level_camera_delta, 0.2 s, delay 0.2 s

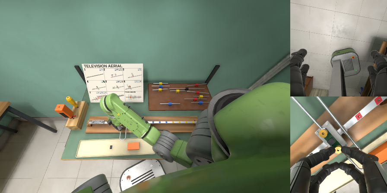R -165 690 257, -4 100 -5, 79 0 -62, 10, tips 18 -14 146, 18 13 146, -18 6 143, -18 -6 143. L -484 638 -311, 0 100 0, -15 0 99, 126, tips 18 74 147, 18 -74 147, -18 -74 147, -18 74 147. Base. Head -25 55. Camera 772, 0 82 57, 100 0 0

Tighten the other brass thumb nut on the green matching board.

R502500498500485500499t500499500i500500500m500500500r500500500 L500500500 B500500500
